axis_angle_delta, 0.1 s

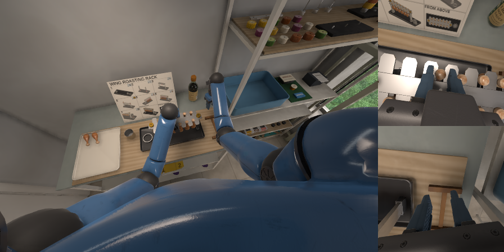R 602 -298 133, 0 0 -100, 27 -96 0, 36. L 544 -14 189, 50 0 -86, -1 -100 0, 28. Base. Head -14 60. Camera 95 -16 824, 49 -12 -87, -24 -97 0

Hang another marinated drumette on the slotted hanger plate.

right position: 0.0 0.0 0.0
left position: 0.0 0.0 0.0
